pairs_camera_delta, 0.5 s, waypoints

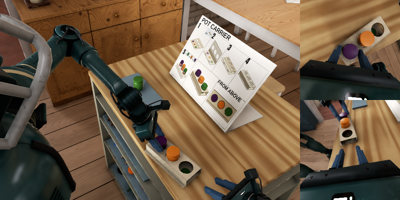R 188 254 781, -56 -8 83, 77 -42 48, 36. L 34 142 909, 46 70 55, -12 66 -74, 52. Camera 769, 0 -74 -68

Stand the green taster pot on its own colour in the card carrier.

R: position x=+0 y=+0 z=+0 rotation rx=+0.1 ry=-0.1 rz=+0.2 | L: position x=-1 y=-23 z=-16 rotation rx=+0.0 ry=+0.0 rz=-0.1 grip=+3
